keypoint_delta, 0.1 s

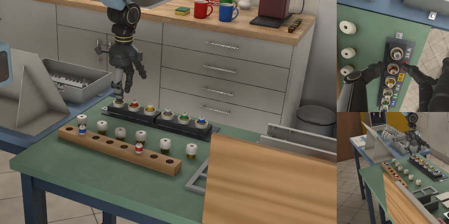R -121 646 1530, 1 100 4, 29 -4 96, 44, tips 0 -34 176, 30 124 157, 0 33 179, -30 124 157. Camera 742, 2 43 90, 100 -5 0

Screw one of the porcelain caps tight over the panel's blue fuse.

R537496457497500498500499506t500500500i500500500m500500499r500500500
